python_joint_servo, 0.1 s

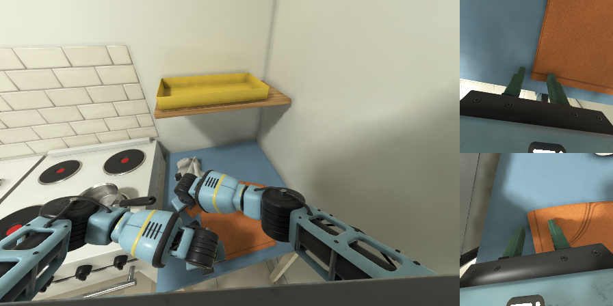R joints 70 -15 -90 47 56 -59 23, 484 171 829, 24 24 -94, 71 -71 0, 45. L joints 71 22 -107 118 46 -83 116, 273 62 821, 14 3 -99, 21 -98 0, 42. Torso joints 512. Base. Head -3 40. Camera 104 -4 1447, 76 -4 -64, -5 -100 0
right.servo_j([1.228, -0.262, -1.568, 0.825, 0.983, -1.029, 0.408])
right.gripper.move(0.045)
left.servo_j([1.247, 0.390, -1.875, 2.062, 0.809, -1.452, 2.033])
left.gripper.move(0.042)
torso.move(0.512)
base.move(0.000, 0.000, 0.000)
head.move(-0.050, 0.701)

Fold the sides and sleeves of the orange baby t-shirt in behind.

right.servo_j([1.331, -0.209, -1.556, 0.989, 0.944, -1.106, 0.502])
left.servo_j([1.322, 0.397, -1.840, 2.148, 0.807, -1.532, 2.071])
torso.move(0.493)
head.move(-0.050, 0.702)
